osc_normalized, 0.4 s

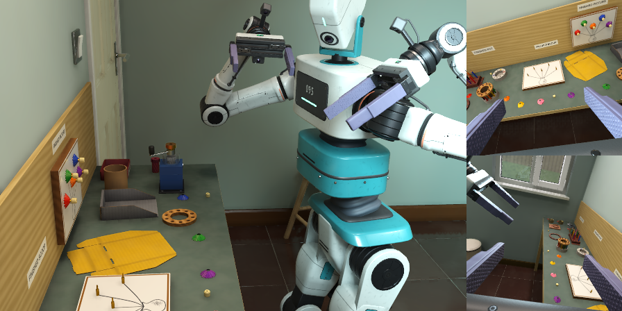R 292 35 426, 23 94 -26, 97 -22 5, 128. L 236 358 383, 82 -4 -57, -13 -98 -12, 128. Base. Camera 731 1298 657, -26 -91 -33, -96 27 2

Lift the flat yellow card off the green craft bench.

[0.000, 0.000, 0.000, 0.000, 0.000, 0.000, -1.00, 0.000, 0.000, 0.000, 0.000, 0.000, 0.000, -1.00, -0.064, -0.008, 0.327]
